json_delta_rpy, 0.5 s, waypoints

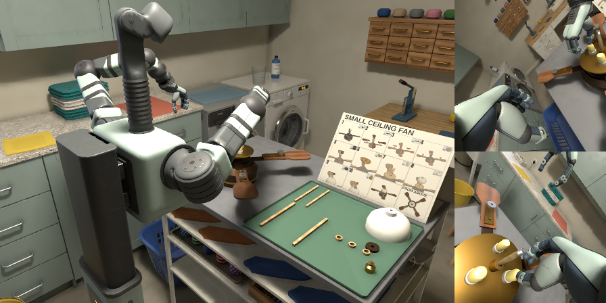R 560 124 181, -3 -1 -100, -4 100 -1, 22, tips 12 22 104, 20 57 106, 6 57 105, -8 34 55. L 423 330 283, 1 0 -100, -99 -17 -1, 48, tips 13 -9 104, 17 -70 106, 4 -70 105, -10 -71 103. Base. Camera -388 -785 712, 63 65 -42, 71 -70 -1

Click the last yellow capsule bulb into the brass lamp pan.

{"right": {"position": {"x": 2.8, "y": -17.7, "z": 17.3}, "rotation": {"roll": 0.7, "pitch": 1.0, "yaw": 0.2}, "grip": 0.52, "thumb": {"thumb_x": 2.0, "thumb_y": -11.4, "thumb_z": 1.0}, "index": {"index_x": 0.0, "index_y": 10.3, "index_z": -1.0}, "middle": {"middle_x": 0.0, "middle_y": 10.0, "middle_z": 0.0}, "ring": {"ring_x": 0.0, "ring_y": 0.0, "ring_z": 0.1}}, "left": {"position": {"x": 2.6, "y": 1.4, "z": -0.9}, "rotation": {"roll": -0.3, "pitch": 0.1, "yaw": 0.6}, "grip": 0.61, "thumb": {"thumb_x": -0.2, "thumb_y": 0.4, "thumb_z": -0.4}, "index": {"index_x": 0.7, "index_y": -0.5, "index_z": -0.8}, "middle": {"middle_x": -0.3, "middle_y": -0.5, "middle_z": 0.5}, "ring": {"ring_x": 0.0, "ring_y": -0.1, "ring_z": 0.0}}, "base": {"forward": -0.1, "left": -0.2, "turn_left": 0.0}}
